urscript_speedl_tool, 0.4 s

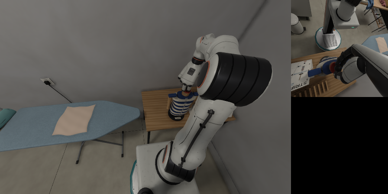R 328 505 531, 28 90 34, -60 44 -67, 23, tips 22 43 176, 34 86 178, 9 89 178, -15 61 79, -31 59 72. Base. Camera 921, 0 76 64, 100 0 0

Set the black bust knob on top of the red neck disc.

speedl(in_tool([0.001, 0.000, 0.000, 0.01, 0.00, 0.02]), a=5)
rq_move(210)
set_thumb([-0.005, -0.025, 0.005])
set_index([0.003, 0.011, 0.003])
set_middle([0.000, 0.015, 0.004])
set_ring([0.000, 0.000, 0.000])
set_little([0.000, 0.000, 0.000])
set_base([0.000, 0.000, 0.000])
